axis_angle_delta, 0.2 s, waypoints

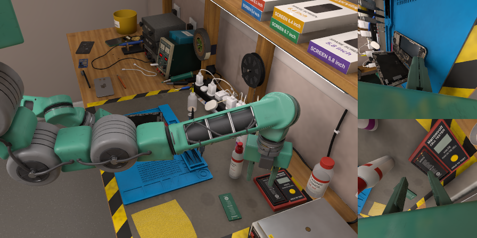R 515 -534 50, -1 0 -100, 57 -82 -1, 48. L 326 -130 13, 68 -30 -67, -62 27 -74, 0. Base. Camera -8 -825 713, 49 61 -63, 78 -62 1

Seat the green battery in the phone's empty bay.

right position: -1.4 0.1 0.1; rotation: -0.01 0.01 -1.00 23.1
left position: 0.0 0.1 -1.1; rotation: 0.51 0.85 -0.13 0.8
base: 0.0 0.0 0.0
